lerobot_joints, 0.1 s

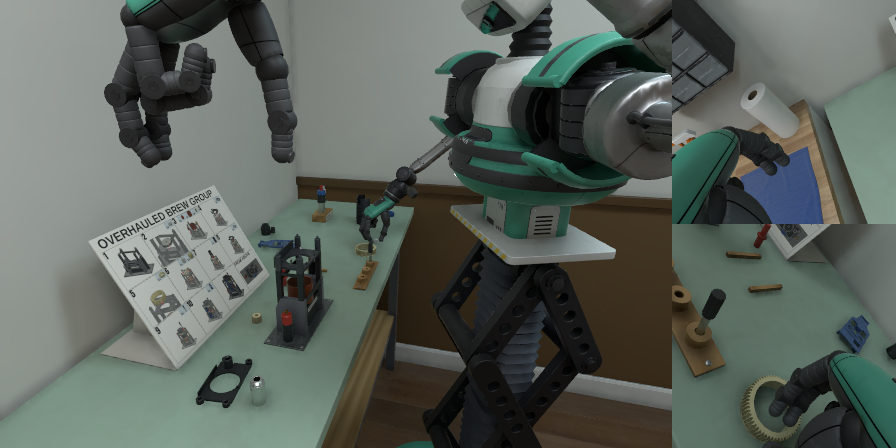R joints 94 131 -138 112 103 -17 -49, 169 -491 47, -1 0 -100, 99 13 -1, 20, tips 15 29 124, 24 64 125, 6 64 125, -10 40 66, -21 39 60. L joints 82 78 -46 95 88 -89 6, 459 416 504, 0 -1 -100, -98 18 0, 80, tips 15 1 124, 24 -94 126, 7 -95 126, -10 -40 66, -22 -39 59. Torso joints 412. Base. Camera 397 722 551, -8 -94 -35, -100 9 -2
{"right_j1.pos": 93.7, "right_j2.pos": 131.3, "right_j3.pos": -138.5, "right_j4.pos": 111.9, "right_j5.pos": 103.4, "right_j6.pos": -17.2, "right_j7.pos": -49.5, "right_grip.pos": 20, "right_thumb_x.pos": 14.7, "right_thumb_y.pos": 29.4, "right_thumb_z.pos": 124.4, "right_index_x.pos": 23.6, "right_index_y.pos": 64.1, "right_index_z.pos": 125.3, "right_middle_x.pos": 6.0, "right_middle_y.pos": 63.9, "right_middle_z.pos": 124.7, "right_ring_x.pos": -9.5, "right_ring_y.pos": 40.3, "right_ring_z.pos": 66.4, "right_little_x.pos": -21.3, "right_little_y.pos": 38.8, "right_little_z.pos": 59.9, "left_j1.pos": 82.5, "left_j2.pos": 77.8, "left_j3.pos": -46.4, "left_j4.pos": 95.5, "left_j5.pos": 87.7, "left_j6.pos": -89.1, "left_j7.pos": 6.2, "left_grip.pos": 84, "left_thumb_x.pos": 14.9, "left_thumb_y.pos": 1.0, "left_thumb_z.pos": 124.4, "left_index_x.pos": 24.2, "left_index_y.pos": -94.5, "left_index_z.pos": 125.6, "left_middle_x.pos": 6.6, "left_middle_y.pos": -94.6, "left_middle_z.pos": 125.8, "left_ring_x.pos": -9.8, "left_ring_y.pos": -40.5, "left_ring_z.pos": 65.7, "left_little_x.pos": -21.6, "left_little_y.pos": -39.4, "left_little_z.pos": 59.1, "t1.pos": 412.3, "forward.pos": 0.0, "left.pos": 0.0, "turn_left.pos": 0.0}

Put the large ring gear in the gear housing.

{"right_j1.pos": 96.8, "right_j2.pos": 129.6, "right_j3.pos": -142.4, "right_j4.pos": 109.4, "right_j5.pos": 103.8, "right_j6.pos": -15.8, "right_j7.pos": -50.4, "right_grip.pos": 20, "right_thumb_x.pos": 14.7, "right_thumb_y.pos": 29.4, "right_thumb_z.pos": 124.4, "right_index_x.pos": 23.8, "right_index_y.pos": 64.3, "right_index_z.pos": 125.3, "right_middle_x.pos": 6.4, "right_middle_y.pos": 63.4, "right_middle_z.pos": 124.7, "right_ring_x.pos": -10.2, "right_ring_y.pos": 40.2, "right_ring_z.pos": 66.2, "right_little_x.pos": -21.1, "right_little_y.pos": 39.3, "right_little_z.pos": 59.7, "left_j1.pos": 82.5, "left_j2.pos": 77.8, "left_j3.pos": -46.4, "left_j4.pos": 95.5, "left_j5.pos": 87.6, "left_j6.pos": -89.1, "left_j7.pos": 6.2, "left_grip.pos": 84, "left_thumb_x.pos": 15.0, "left_thumb_y.pos": 1.2, "left_thumb_z.pos": 124.3, "left_index_x.pos": 24.1, "left_index_y.pos": -94.6, "left_index_z.pos": 125.6, "left_middle_x.pos": 6.6, "left_middle_y.pos": -94.8, "left_middle_z.pos": 125.8, "left_ring_x.pos": -9.9, "left_ring_y.pos": -40.8, "left_ring_z.pos": 65.6, "left_little_x.pos": -21.5, "left_little_y.pos": -39.4, "left_little_z.pos": 59.1, "t1.pos": 412.4, "forward.pos": 0.0, "left.pos": 0.1, "turn_left.pos": 0.0}
